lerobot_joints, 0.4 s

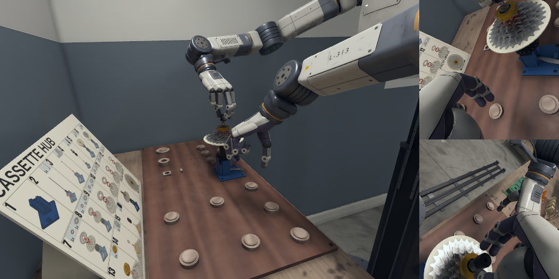R joints 64 10 -73 56 100 -84 -91, 539 13 1047, -1 2 -100, -65 76 2, 25, tips 15 27 125, 24 67 126, 6 67 125, -10 40 66, -22 39 59. L joints 44 55 -84 112 22 -45 54, 462 177 963, 0 0 -100, -91 42 0, 61, tips 15 -8 124, 24 -85 125, 6 -85 125, -10 -40 66, -21 -39 60. Torso joints 922. Base. Camera 488 693 1210, 13 -93 -34, -99 -13 -5
{"right_j1.pos": 63.9, "right_j2.pos": 9.8, "right_j3.pos": -73.3, "right_j4.pos": 55.7, "right_j5.pos": 100.4, "right_j6.pos": -84.0, "right_j7.pos": -91.2, "right_grip.pos": 26, "right_thumb_x.pos": 15.0, "right_thumb_y.pos": 26.8, "right_thumb_z.pos": 124.6, "right_index_x.pos": 24.2, "right_index_y.pos": 67.0, "right_index_z.pos": 125.8, "right_middle_x.pos": 6.3, "right_middle_y.pos": 67.1, "right_middle_z.pos": 125.1, "right_ring_x.pos": -10.2, "right_ring_y.pos": 39.8, "right_ring_z.pos": 66.1, "right_little_x.pos": -21.7, "right_little_y.pos": 39.5, "right_little_z.pos": 59.2, "left_j1.pos": 44.1, "left_j2.pos": 54.8, "left_j3.pos": -83.8, "left_j4.pos": 112.0, "left_j5.pos": 21.9, "left_j6.pos": -45.1, "left_j7.pos": 53.9, "left_grip.pos": 64, "left_thumb_x.pos": 15.1, "left_thumb_y.pos": -8.5, "left_thumb_z.pos": 124.4, "left_index_x.pos": 23.5, "left_index_y.pos": -84.6, "left_index_z.pos": 125.4, "left_middle_x.pos": 6.1, "left_middle_y.pos": -85.1, "left_middle_z.pos": 125.3, "left_ring_x.pos": -9.8, "left_ring_y.pos": -40.5, "left_ring_z.pos": 65.7, "left_little_x.pos": -21.1, "left_little_y.pos": -39.4, "left_little_z.pos": 59.8, "t1.pos": 921.8, "forward.pos": 0.0, "left.pos": 0.0, "turn_left.pos": 0.0}

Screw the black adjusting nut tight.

{"right_j1.pos": 67.9, "right_j2.pos": -0.9, "right_j3.pos": -76.4, "right_j4.pos": 38.4, "right_j5.pos": 99.5, "right_j6.pos": -98.7, "right_j7.pos": -117.1, "right_grip.pos": 26, "right_thumb_x.pos": 15.1, "right_thumb_y.pos": 26.2, "right_thumb_z.pos": 124.6, "right_index_x.pos": 24.3, "right_index_y.pos": 67.7, "right_index_z.pos": 125.8, "right_middle_x.pos": 6.3, "right_middle_y.pos": 67.1, "right_middle_z.pos": 125.1, "right_ring_x.pos": -10.3, "right_ring_y.pos": 40.5, "right_ring_z.pos": 65.3, "right_little_x.pos": -21.2, "right_little_y.pos": 39.5, "right_little_z.pos": 58.7, "left_j1.pos": 44.1, "left_j2.pos": 54.7, "left_j3.pos": -83.8, "left_j4.pos": 112.0, "left_j5.pos": 22.0, "left_j6.pos": -45.2, "left_j7.pos": 53.9, "left_grip.pos": 64, "left_thumb_x.pos": 15.2, "left_thumb_y.pos": -7.9, "left_thumb_z.pos": 124.4, "left_index_x.pos": 23.5, "left_index_y.pos": -84.8, "left_index_z.pos": 125.4, "left_middle_x.pos": 6.0, "left_middle_y.pos": -84.9, "left_middle_z.pos": 125.6, "left_ring_x.pos": -9.9, "left_ring_y.pos": -40.5, "left_ring_z.pos": 65.0, "left_little_x.pos": -20.8, "left_little_y.pos": -39.5, "left_little_z.pos": 60.0, "t1.pos": 921.8, "forward.pos": 0.0, "left.pos": -0.1, "turn_left.pos": 0.0}
